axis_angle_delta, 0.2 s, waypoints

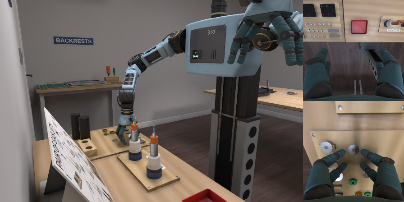R 382 -226 20, 0 0 -100, 100 1 0, 34, tips 19 -25 131, 19 25 131, -19 24 131, -19 -24 131. L 321 371 412, 0 0 -100, 0 -100 0, 112, tips 19 66 131, 19 -66 131, -19 -66 131, -19 66 131. Base. Camera 758 632 416, -50 -84 -21, -86 51 0

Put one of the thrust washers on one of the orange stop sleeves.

right position: 0.0 0.0 -0.7; gripper: 2.9; thumb: 0.0 0.2 0.0; index: 0.0 -0.2 0.0; middle: 0.0 -0.2 0.0; ring: 0.0 0.2 0.0
left rotation: -0.96 0.27 -0.02 0.1
base: 0.0 0.0 0.0
